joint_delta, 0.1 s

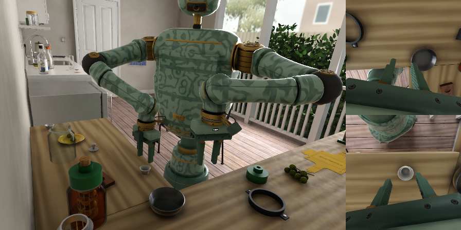R joints 84 15 -114 105 -131 80 -92, 349 -30 871, -1 0 -100, 25 97 0, 55. L joints 80 55 -87 116 -134 104 -105, 411 241 981, 0 0 -100, 72 -70 0, 35. Torso joints 385. Base. Camera 962 420 1304, -83 -46 -32, -50 86 7

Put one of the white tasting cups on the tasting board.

R499500499499498498500500 B500500500
